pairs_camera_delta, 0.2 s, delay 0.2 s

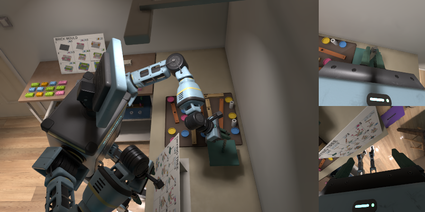R -51 303 909, 12 65 75, -39 73 -56, 110. L 328 144 1169, 82 37 43, -2 77 -63, 12. Base. Camera 1274, -12 -65 -75

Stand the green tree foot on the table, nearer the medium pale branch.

R: position x=-3 y=-1 z=+0 rotation rx=+0.0 ry=+0.1 rz=-0.1 | L: position x=-30 y=-93 z=+49 rotation rx=-0.4 ry=+0.5 rz=-1.0 grip=-11
